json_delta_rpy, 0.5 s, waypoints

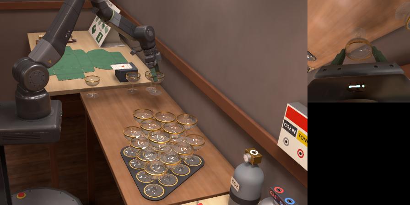R 639 212 179, 30 -9 -95, 30 95 1, 82. Base. Camera 288 -1489 908, 18 87 -45, 98 -17 6

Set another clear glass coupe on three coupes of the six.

{"arm": {"position": {"x": -29.2, "y": -189.9, "z": 75.7}, "rotation": {"roll": -0.3, "pitch": 0.1, "yaw": -0.1}, "grip": 0.70}, "base": {"forward": 0.0, "left": 0.1, "turn_left": 0.0}}
